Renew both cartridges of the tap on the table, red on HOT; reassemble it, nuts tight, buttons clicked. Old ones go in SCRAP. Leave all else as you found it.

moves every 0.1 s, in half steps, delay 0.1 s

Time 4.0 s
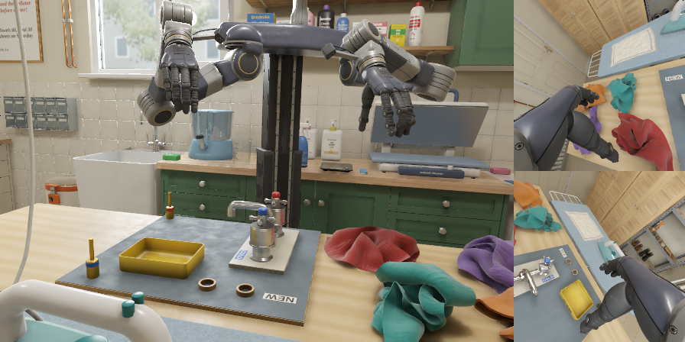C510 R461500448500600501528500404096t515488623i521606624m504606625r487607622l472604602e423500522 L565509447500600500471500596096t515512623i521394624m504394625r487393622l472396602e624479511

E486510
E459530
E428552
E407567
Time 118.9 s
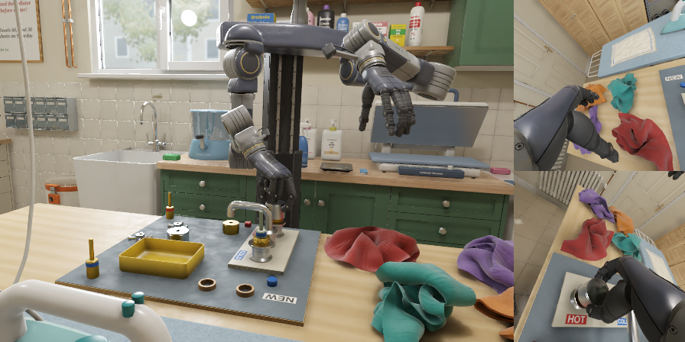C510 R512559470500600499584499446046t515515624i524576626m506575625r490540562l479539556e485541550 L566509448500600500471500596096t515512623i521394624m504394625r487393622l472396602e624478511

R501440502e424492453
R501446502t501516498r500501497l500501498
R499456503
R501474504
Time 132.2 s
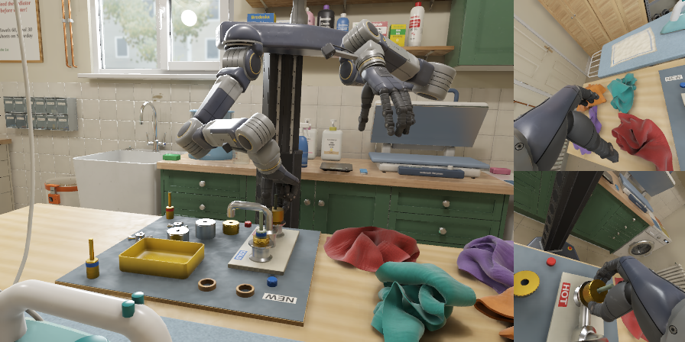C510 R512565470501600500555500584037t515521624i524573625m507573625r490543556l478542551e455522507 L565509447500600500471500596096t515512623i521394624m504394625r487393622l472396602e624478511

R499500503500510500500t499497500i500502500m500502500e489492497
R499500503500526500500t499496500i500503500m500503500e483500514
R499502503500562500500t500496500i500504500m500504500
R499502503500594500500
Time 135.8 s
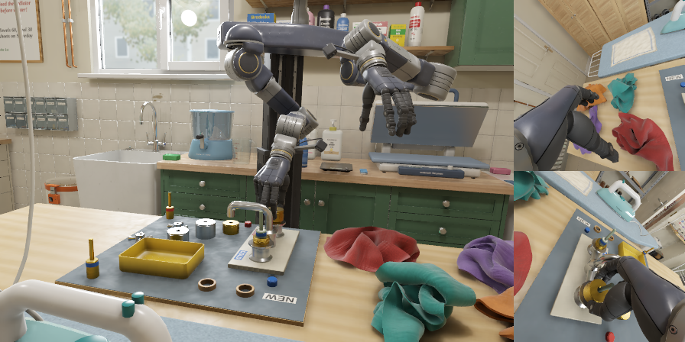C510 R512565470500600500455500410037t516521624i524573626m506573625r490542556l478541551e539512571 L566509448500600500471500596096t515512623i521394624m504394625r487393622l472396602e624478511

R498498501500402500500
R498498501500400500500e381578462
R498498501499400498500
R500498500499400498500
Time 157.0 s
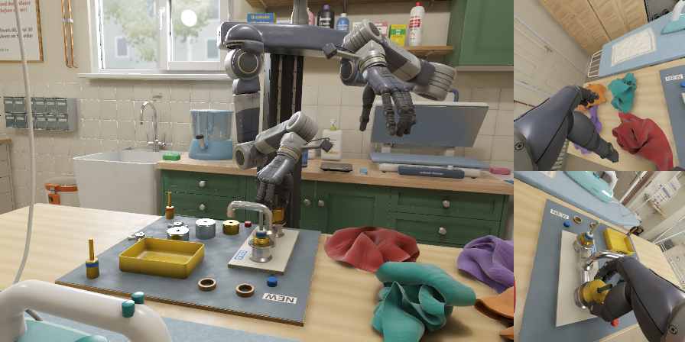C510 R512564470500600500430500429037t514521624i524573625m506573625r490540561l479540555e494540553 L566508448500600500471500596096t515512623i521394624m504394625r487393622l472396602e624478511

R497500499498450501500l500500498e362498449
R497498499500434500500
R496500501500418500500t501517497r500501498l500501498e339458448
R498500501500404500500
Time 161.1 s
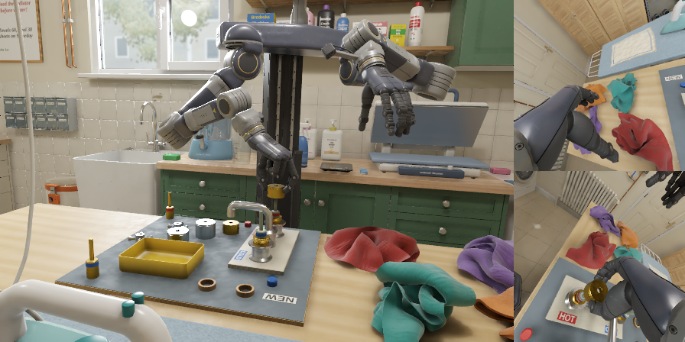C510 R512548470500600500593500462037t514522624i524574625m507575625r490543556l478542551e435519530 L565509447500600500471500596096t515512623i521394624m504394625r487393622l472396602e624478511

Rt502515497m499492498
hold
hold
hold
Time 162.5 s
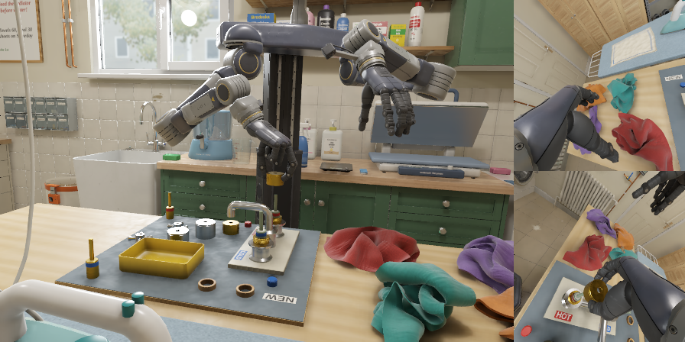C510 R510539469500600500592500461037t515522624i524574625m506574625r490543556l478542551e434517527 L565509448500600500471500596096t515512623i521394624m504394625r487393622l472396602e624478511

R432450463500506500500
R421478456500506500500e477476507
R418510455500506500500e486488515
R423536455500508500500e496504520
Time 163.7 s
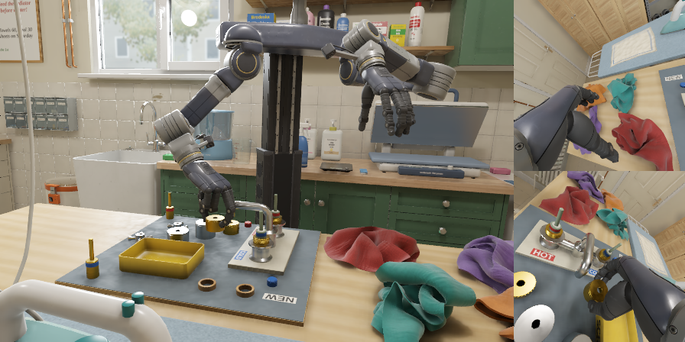C510 R476566449500600500586500448037t515522624i524574625m505574625r490543556l478542551e434519534 L565509448500600500471500596096t515512623i521394624m504394625r487393622l472396602e624478511

R501554502
R501530502t500511498i499494499m501494499
R501512502t500504500i500498500m500498500
R501504502t500499500i500501500m500501500
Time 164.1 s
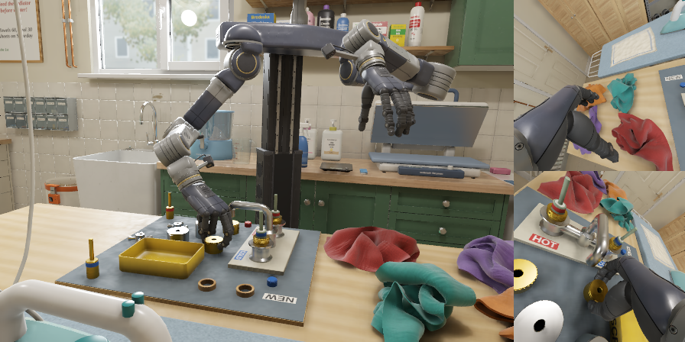C510 R475577448501600500585500447037t515522624i523574625m506574625r490543556l478542551e438523535 L565509447500600500471500596096t515512623i521394624m504394625r487393622l472396602e624478511

Rt500498500i500502500m500502500
Rt500497500i500504500m500503500
Rt500496500i500504500m500504500
Rt500492500i500506500m500507500r500498503l501498502
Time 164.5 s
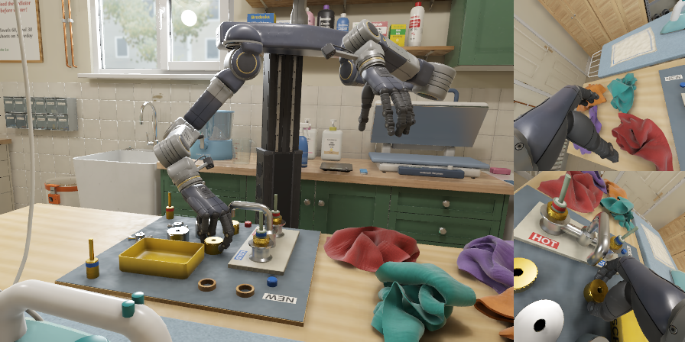C510 R475578448500600500585500447042t515519625i524576626m506577625r490543556l478542551e438523535 L565509448500600500471500596096t515512623i521394624m504394625r487393622l472396602e624478511

Rm500504500r501497504l501497503
Rr500498506l500499504
R503496503l500499503
hold
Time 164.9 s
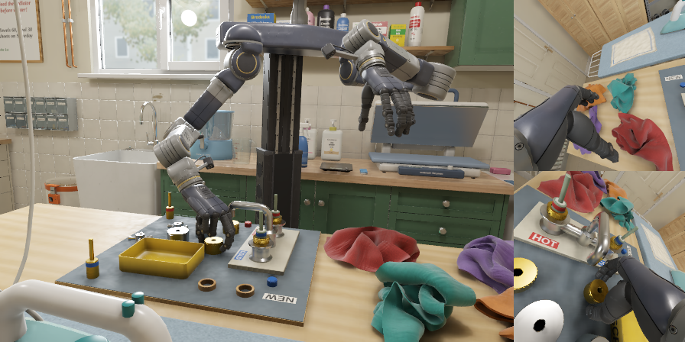C510 R475578448500600500585500447055t515512625i524582625m506582625r490540561l478539555e438523535 L565509448500600500471500596096t515512623i521394624m504394625r487393622l472396602e624478511

Rr500500502l501500502
Rr500500502l501500502
Rr500500502
Rr500500502l500500502
R501484504
R501458504500504500500
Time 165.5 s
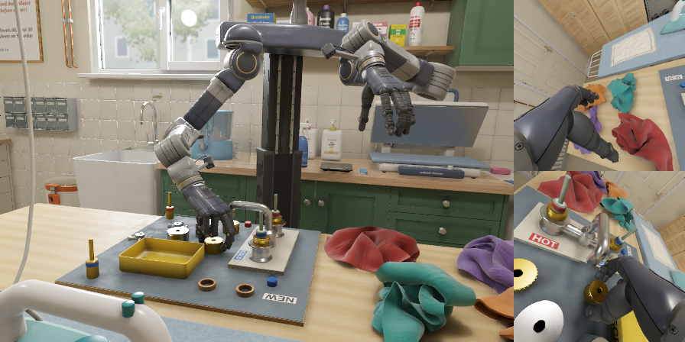C510 R475578448500600500585500447055t515511625i524582625m506582625r490540565l479539558e438523535 L565509448500600500471500596096t515512623i521394624m504394625r487393622l472396602e624478511

R504432505500510500500t500508500i500492500m501492500l500500501
R511412507500518500500t500502500i500499500m501499500
R521406514500522500500t500508499i500496499m500497499r500500499l501500499e483486507
R534408523500524500500t500504500i500495500m500495500r500500501l501500500
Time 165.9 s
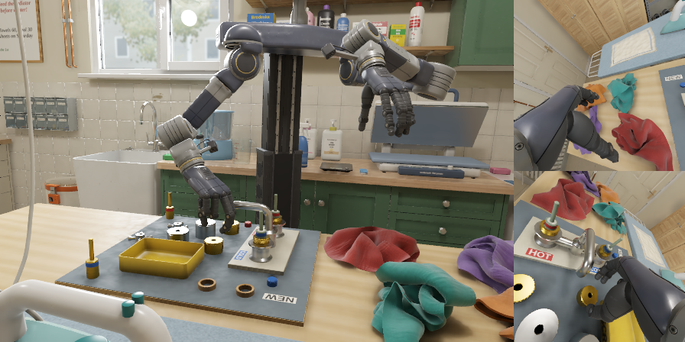C510 R476564449501600500580499440047t515516625i524578626m507578625r490540566l478539559e436522537 L565509447500600500471500596096t515512623i521394624m504394625r487393622l472396602e624478511

R553420534500526500500t500504500i500495500m500495500
R568438541500526500500t500503500i500496500m500496500r500500501l500500501
R578458549500524500500t500503500m500499500
R584476553502524499500t501510498i500495499m500496499r500500497l500501498
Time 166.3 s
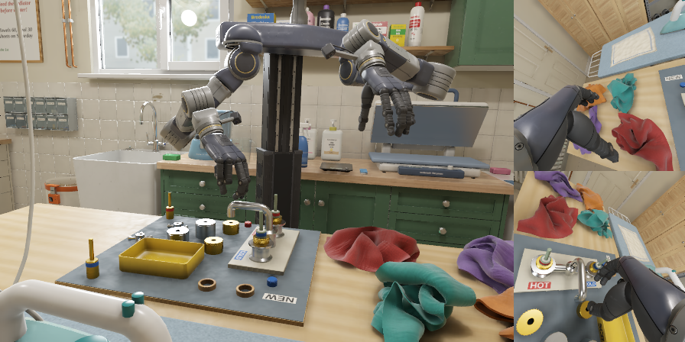C510 R487547455500600499568499426038t515520624i524573625m506574625r490540566l479539559e436522539 L565509448500600500471500596096t515512623i521394624m504394625r487393622l472396602e624478511

R586494552502524499500t500502500i500499500m500499500r500500499l501500500e538528501
R583506551500524500500t500507499i500496500m500496500r500500499l500500499e543530503
R570510543500520500500t499496501i500501501m500500501r500500501l500500501
R550510530500514500500l500500501
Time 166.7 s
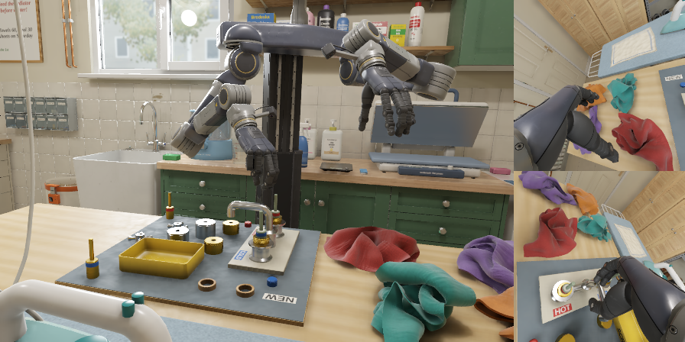C510 R503545465500600500555500417030t516526624i524570625m506571625r490540565l479539559e444528540 L565508448500600500471500596096t515512623i521394624m504394625r487393622l472396602e624478511

R529508520500508500500i500502500
R511504509500504500500t500498500
hold
hold
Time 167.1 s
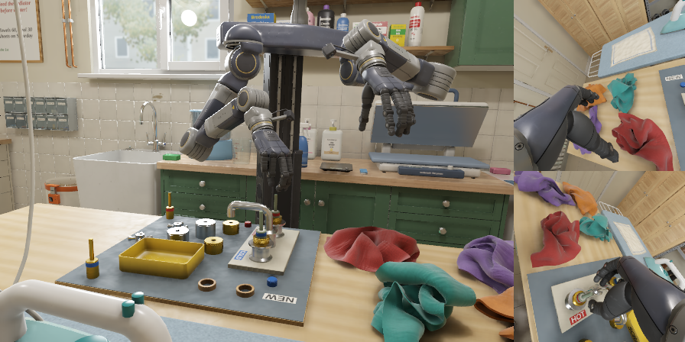C510 R512547470500600500546500411033t515522624i524571625m506571625r490540566l479539560e449531541 L566509448500600500471500596096t515512623i521394624m504394625r487393622l472396602e624478511

hold
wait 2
R499502503
hold
hold
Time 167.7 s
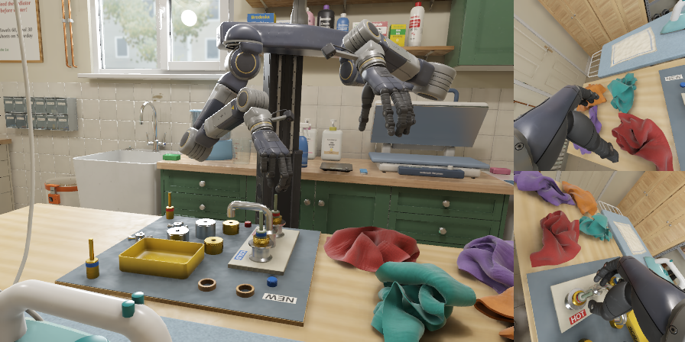C510 R512547470500600500547500411034t515522624i524571625m506571625r490540566l479539560e449531541 L566509448500600500471500596096t515512623i521394624m504394625r487393622l472396602e624478511

hold
R501524504e487494506
R503550501e464478505
R501562502e449466497
R499564503t500504500i500496500m500495500e450464489
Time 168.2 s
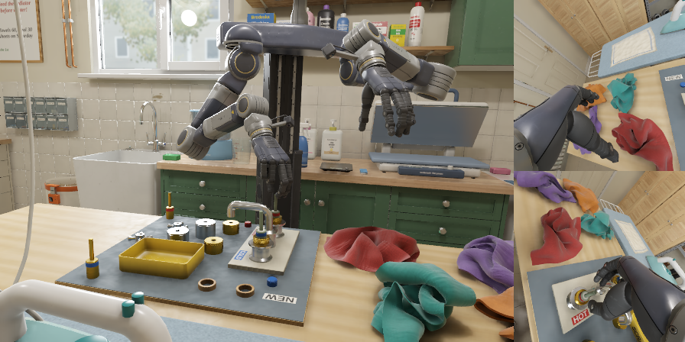C510 R512553470500600500547500412034t515522624i524571625m506571625r490540566l479539560e445529542 L566509448500600500471500596096t515512623i521394624m504394625r487393622l472396602e624478511

R499554503t500505500e461470483
R501536502t500505500i500495500m500495500e473474481
R501518504t500504500i500495500m500495500e482480483
R501506504t500504500i500495500m500495500e489488485
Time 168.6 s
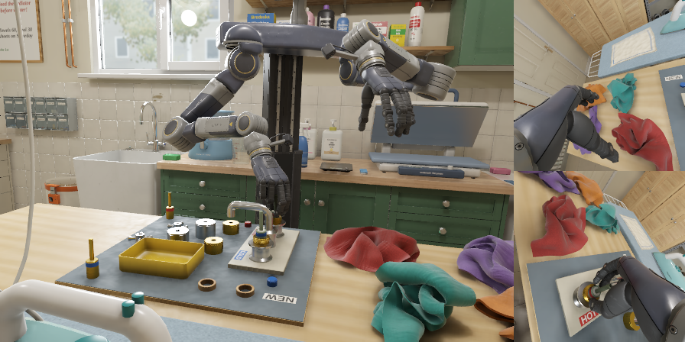C510 R512564470500600500547500412025t515527624i524567625m506566625r490540566l479539560e436522539 L565508448500600500471500596096t515512623i521394624m504394625r487393622l472396602e624478511

Rt500504500i500495500m500495500e495494491
Rt500499500i500495500m500495500
Ri500495500m500501500
Rt501512497i499496498m500496498r500500499l500500499
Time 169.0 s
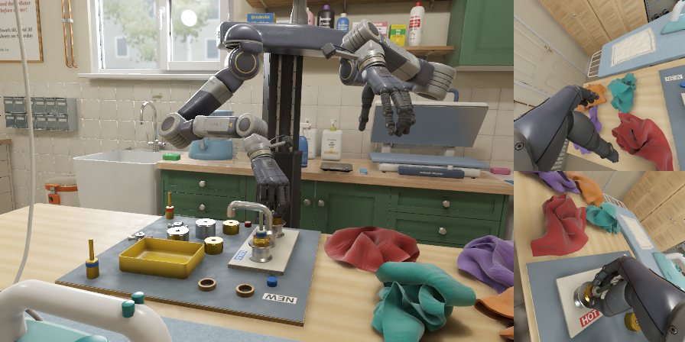C510 R512565470500600499547499412018t515529625i524562626m506562625r490540566l479539560e434520538 L565508448500600500471500596096t515512623i521394624m504394625r487393622l472396602e624478511

Rt502523493i498491496m499491496r500500497l500500497
Rt504531488i497486494m499486494l501500497
Rt504528489i497485494r500500497
Ri497484494r500500497l501501498
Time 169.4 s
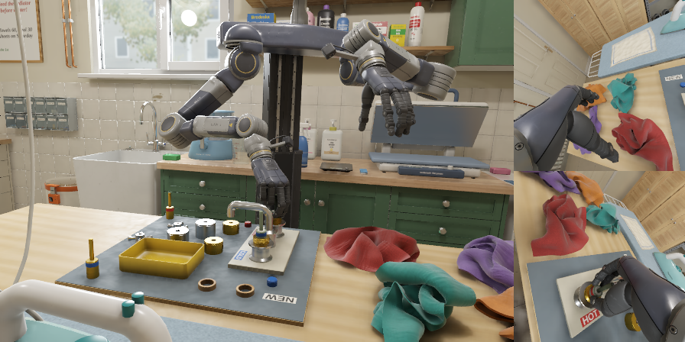C510 R512565470500600499547499412015t515531624i524562625m506561625r490540563l479539557e434520538 L566509448500600500471500596096t515512623i521394624m504394625r487393622l472396602e624478511

R499500503501496502500t503527489l501501498
R499500503501472502500r500500497l500500498
R499498504500448500500l500500498
R499498504502432499500m500486494r500501497l500500498
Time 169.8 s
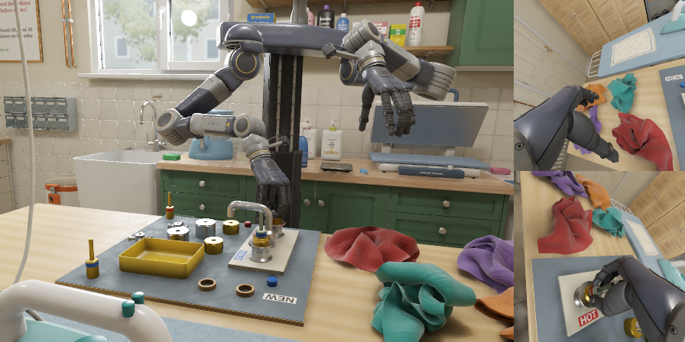C510 R512565470500600500559500419014t517532624i524562626m506561625r490540560l479540554e432517535 L566509448500600500471500596096t515512623i521394624m504394625r487393622l472396602e624478511

R501496504502422499500
R501494504500422500500t498525490i498482493r500501498l500501498e474390405
R501492504500426500500
R502492506500424500500t496525490r500501499e512462444
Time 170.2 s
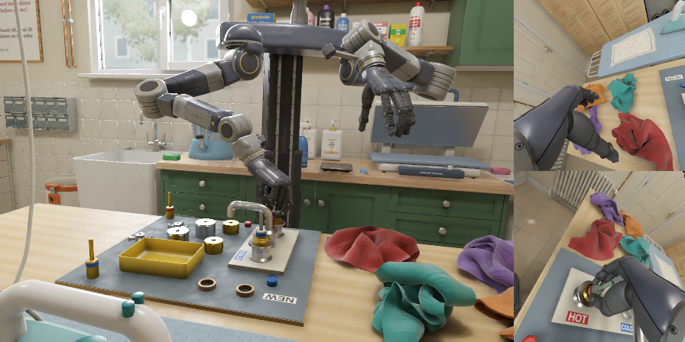C510 R512565470499600500592501462014t519533624i525563626m506561625r490541557l479541552e422495517 L565509447500600500471500596096t515512623i521394624m504394625r487393622l472396602e624478511

R501490504500420500500
R502490506499420498500t496525490i496485494m499486493r499501499l500501499
R501490504499428498500
R503490503502466499500e517498474
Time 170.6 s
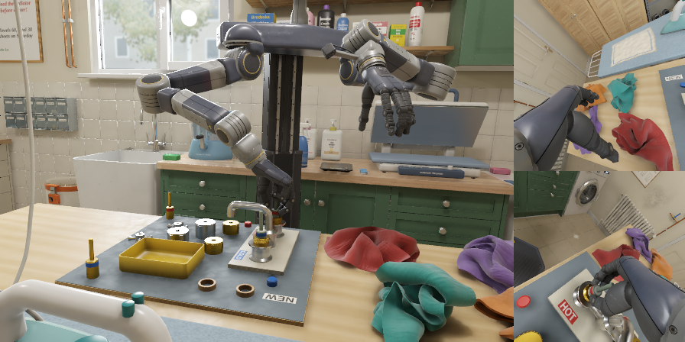C510 R512564470500600499598500518014t516532624i525561625m506561625r490542556l478541551e426491507 L565508448500600500471500596096t515512623i521394624m504394625r487393622l472396602e624478511

R503490503502520499500e493490504
R501490504500558500500e474488531
R499490504498574501500e471480534
R501490504498576501500e477496539
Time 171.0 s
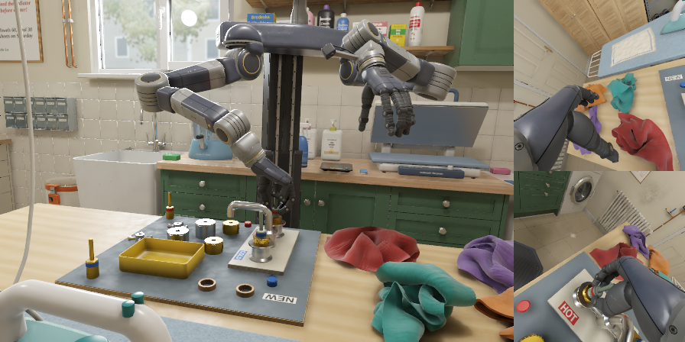C510 R512563470500600500600500499014t512532624i524560625m506562625r490542556l478542551e426490508 L565509447500600500471500596096t515512623i521394624m504394625r487393622l472396602e624478511

R501490504500574500500t504526490i498488496m500484492r500501500e486528549
R503488501499566498500
R503482501499538498500t507526490m499483492
R503476501
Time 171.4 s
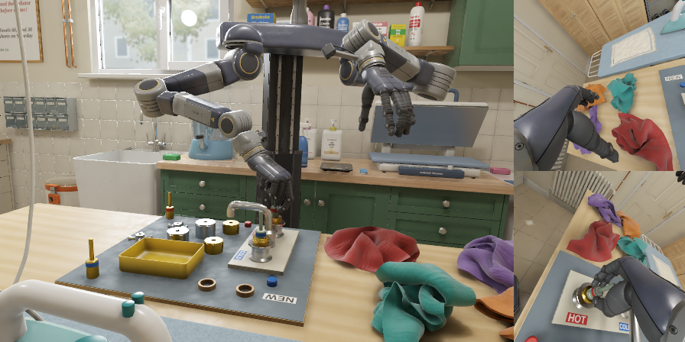C510 R512561470501600500587500451013t510532624i525558625m507562625r490543556l478542551e422494518 L565509447500600500471500596096t515512623i521394624m504394625r487393622l472396602e624478511

R501474502
R501474502
R501486504501500502500
R501498504
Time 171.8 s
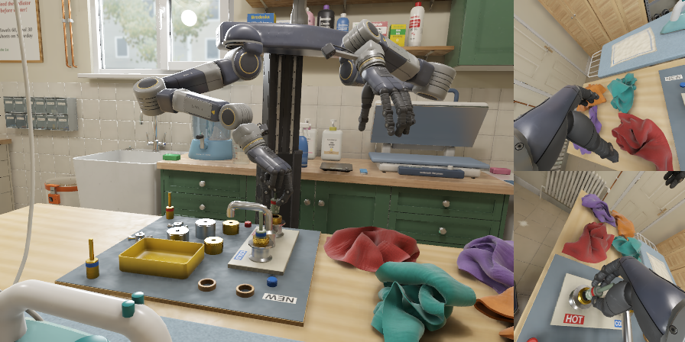C510 R512557470501600500587499450013t512532624i525559625m505561625r490543556l478542551e421493519 L565508448500600500471500596096t515512623i521394624m504394625r487393622l472396602e624478511

Rt506527489
R501500502
R501490502t505524491i497490496m501486493
R496464499t504522492i497491496m501487493
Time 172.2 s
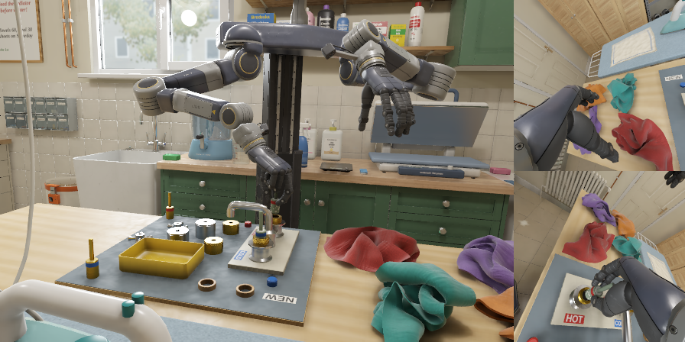C510 R512557470500600500587500450013t513532624i525559625m505561625r490543556l478542551e421493518 L565509447500600500471500596096t515512623i521394624m504394625r487393622l472396602e624478511

R485442492t503520493m500488494
R463430476500502500500t503518494i498491497m499490495
R441434460i498492497
R425454448t502517494
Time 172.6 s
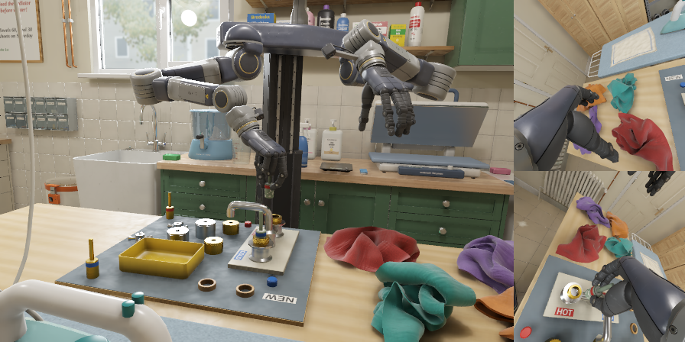C510 R506544466500600500586500449014t515531624i524560625m506561625r490543556l478542551e418486519 L565509448500600500471500596096t515512623i521394624m504394625r487393622l472396602e624478511

R415478443500502500500t501516495e488482523
R410498441e493498519
R412514440i498492498e501514508
R415526443i498493498m500491496e504522501
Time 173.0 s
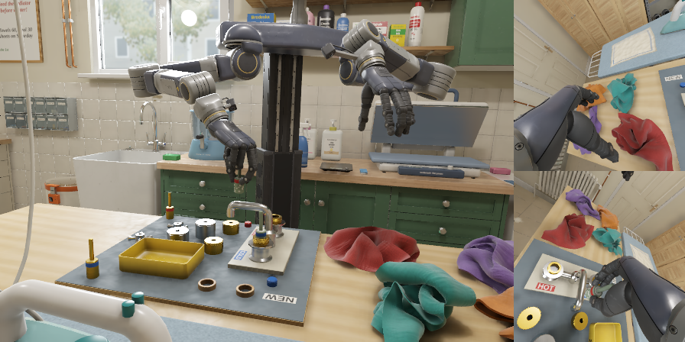C510 R487541453500600500586500448014t515531624i524560625m506560624r490543556l478542551e415481524 L565508448500600500471500596096t515512623i521394624m504394625r487393622l472396602e624478511

R417534444498502501500e508524493
R420544446t500516495e513530488
R425554450e518534477
R434568456e523538472
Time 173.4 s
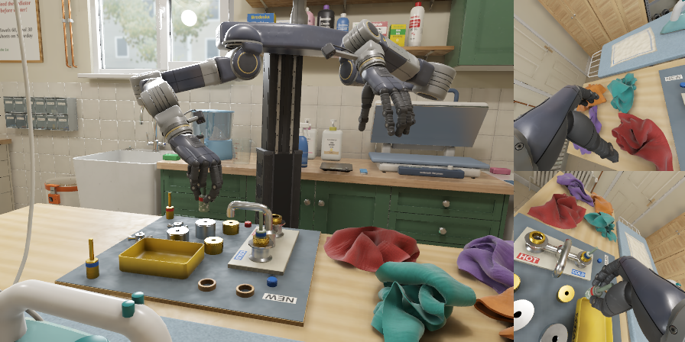C510 R469550440501600500585499447015t515531624i524560625m506560624r490543556l478542551e417487524 L565509447500600500471500596096t515512623i521394624m504394625r487393622l472396602e624478511

R444578463499502503500e526540471
R466582477e528542476
R482576489e527538481
R493554498e519528488
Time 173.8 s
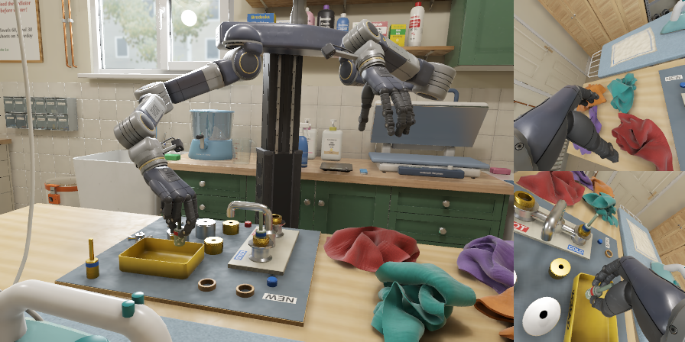C510 R458567433500600500585500447015t515531624i524560625m506561625r490543556l478542551e422496518 L565509447500600500471500596096t515512623i521394624m504394625r487393622l472396602e624478511

R499530503t500510497i499495498m500494497e512516492
R501512504t500502500i500499500m500499500
R503502501t500499500i500501500m500501500
Rt500498500i500503500m500502500
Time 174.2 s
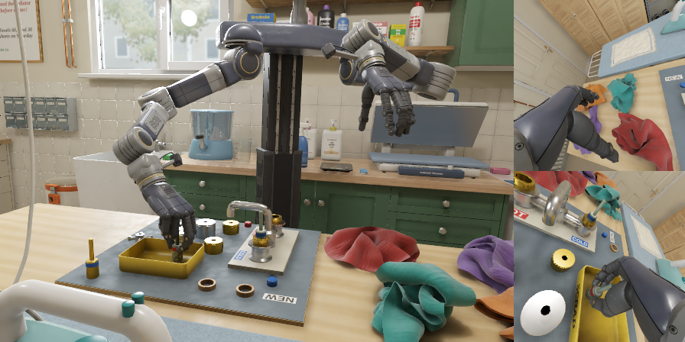C510 R457574433500600500585500447017t514529624i524561625m506561625r490543556l478542551e425500517 L565508448500600500471500596096t515512623i521394624m504394625r487393622l472396602e624478511

Rt500497500i500504500m500504500
Rt500496500i500506500m500506500r500500501l500500501
R501498504t500494500i500507500m500508500r500500503l500498504
Rt501496500i500506500r500499504l500499503
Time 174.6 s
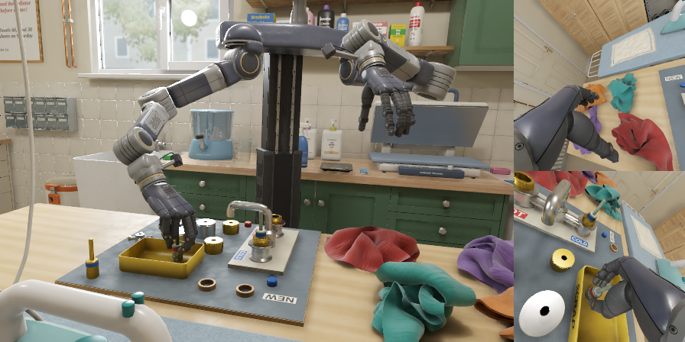C510 R458574432500600500585500447026t514525624i524566625m506566625r490543557l478542551e425500517 L565509447500600500471500596096t515512623i521394624m504394625r487393622l472396602e624478511

Rr500498506l501498505
Rr500498505l501500503
Rr500501503l500501503e508516499
Rr500500502l500500502e516532505
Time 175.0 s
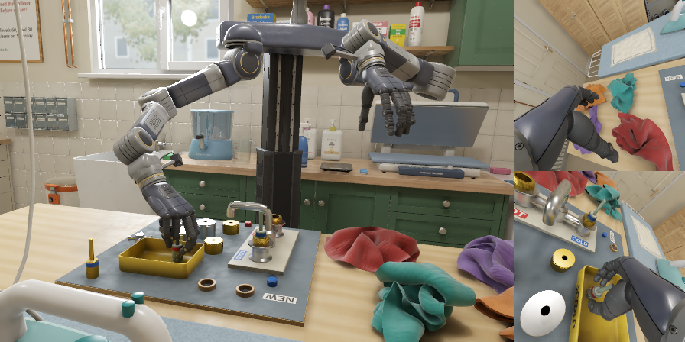C510 R458574433500600500585500447034t515522624i524571625m506571625r490541563l478540557e425500517 L565509448500600500471500596096t515512623i521394624m504394625r487393622l472396602e624478511

Rr500500502e523542507
Re527542506
Rr500499501l501500501e530542503
Rl501500501e532540500
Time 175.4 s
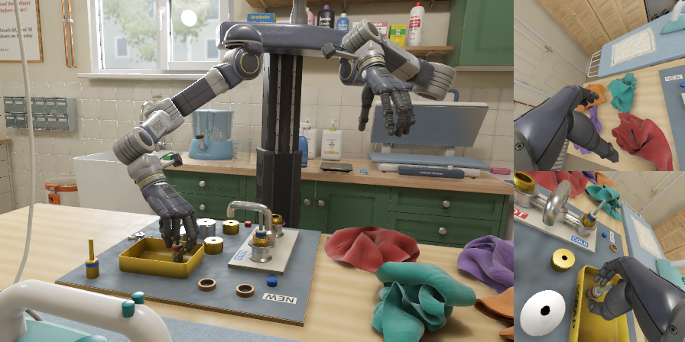C510 R458574433500600500585500447034t515522624i524571625m506571625r490541565l478540558e430508519 L565508448500600500471500596096t515512623i521394624m504394625r487393622l472396602e624478511

Re533538498
Rl500499501e535534497
Re536532495
R501498502e537530492
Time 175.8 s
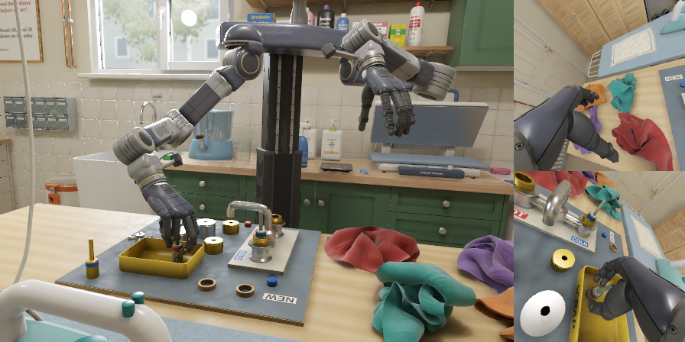C510 R458574433500600500585500447034t515522624i524571625m506571625r490540566l479539560e437517520 L565508447500600500471500596096t515512623i521394624m504394625r487393622l472396602e624478511

Re537526490
Re537524490
Re538522488
Re538520488
